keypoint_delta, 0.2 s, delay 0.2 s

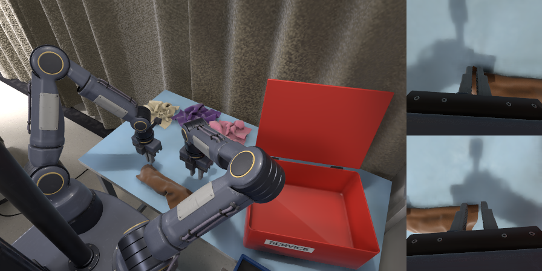R -24 781 561, 0 100 0, 85 0 -53, 24. L -216 829 669, 0 100 0, 84 -1 -54, 7. Base. Camera 868, 0 72 70, 100 0 0

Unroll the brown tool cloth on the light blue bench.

R500500500 L500515500495501502504501496 B500500500
